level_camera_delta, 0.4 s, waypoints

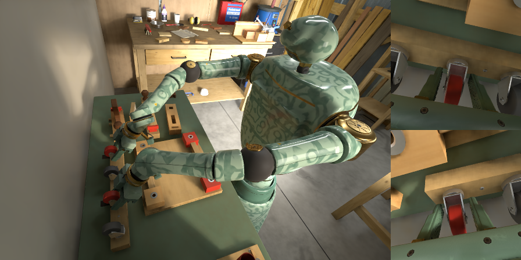R -262 610 484, -56 81 -19, 32 0 -95, 46. L -200 611 294, -56 81 -18, 32 1 -95, 46. Base. Camera 671, 7 68 73, 99 -11 0

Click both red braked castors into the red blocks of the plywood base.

R500500500500500500462 L500500500500500500464 B500500500
